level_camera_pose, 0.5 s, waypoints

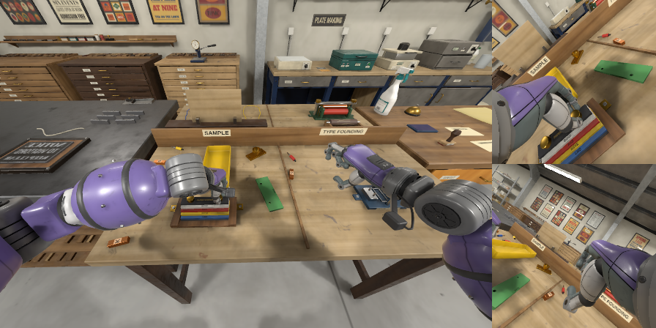R 230 310 327, -25 79 57, -32 -62 72, 28, tips 16 17 107, 16 76 108, 6 43 74, -10 40 66. L -83 419 314, -1 100 -1, -15 -1 -99, 16, tips 16 -31 124, 23 -61 125, 6 -63 125, -10 -40 63. Base. Head 0 42. Camera 1364, 0 67 74, 100 0 0
R557577332475579557468438572028t500500500i500500500m500500500r500500500 L479605329499600499485499401016t500500500i500500500m500500500r500500500 B500500500 E500500

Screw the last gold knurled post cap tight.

R557578332475579556468438572029r500500499 L479605329499600500416499446001t500488497i499504499m500506498r500499495
